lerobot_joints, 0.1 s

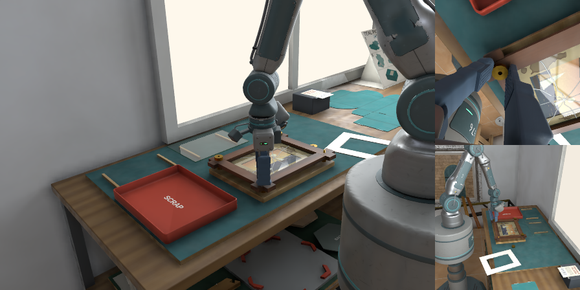R joints -35 25 138 -12 17 165, 336 194 72, 5 -4 -100, 87 -48 6, 24. Torso joints 227. Base. Camera -416 672 557, 83 -39 -40, -45 -89 -6
{"j1.pos": -34.7, "j2.pos": 24.6, "j3.pos": 138.0, "j4.pos": -11.7, "j5.pos": 16.6, "j6.pos": 164.9, "grip.pos": 27, "t1.pos": 227.4, "forward.pos": 0.0, "left.pos": 0.0, "turn_left.pos": 0.0}

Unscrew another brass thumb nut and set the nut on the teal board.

{"j1.pos": -34.9, "j2.pos": 24.6, "j3.pos": 137.9, "j4.pos": -11.6, "j5.pos": 16.7, "j6.pos": 165.0, "grip.pos": 16, "t1.pos": 227.4, "forward.pos": 0.0, "left.pos": 0.0, "turn_left.pos": 0.0}
